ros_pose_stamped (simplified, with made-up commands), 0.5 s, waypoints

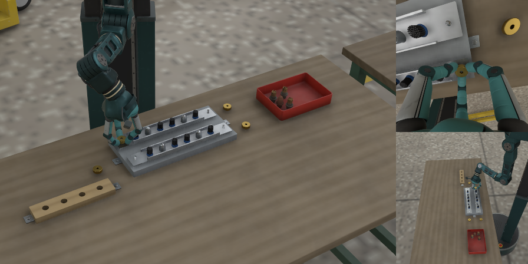R 334 7 41, -1 0 -100, -28 -96 1, 18, tips 0 -18 152, 14 8 151, -15 9 151. Base. Camera 1784 60 1229, -77 9 -63, 8 100 4
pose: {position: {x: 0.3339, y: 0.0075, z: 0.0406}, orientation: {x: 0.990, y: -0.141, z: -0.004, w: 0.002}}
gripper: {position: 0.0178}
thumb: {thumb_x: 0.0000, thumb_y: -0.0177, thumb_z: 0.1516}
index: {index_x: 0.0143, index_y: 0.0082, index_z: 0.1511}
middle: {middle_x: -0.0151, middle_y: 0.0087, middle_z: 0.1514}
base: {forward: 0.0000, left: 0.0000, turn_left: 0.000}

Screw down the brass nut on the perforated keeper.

pose: {position: {x: 0.3340, y: 0.0078, z: 0.0411}, orientation: {x: 0.809, y: -0.588, z: -0.003, w: 0.000}}
gripper: {position: 0.0028}
thumb: {thumb_x: 0.0000, thumb_y: 0.0024, thumb_z: 0.1405}
index: {index_x: -0.0097, index_y: -0.0056, index_z: 0.1344}
middle: {middle_x: 0.0089, middle_y: -0.0053, middle_z: 0.1354}
base: {forward: 0.0003, left: 0.0000, turn_left: 0.000}
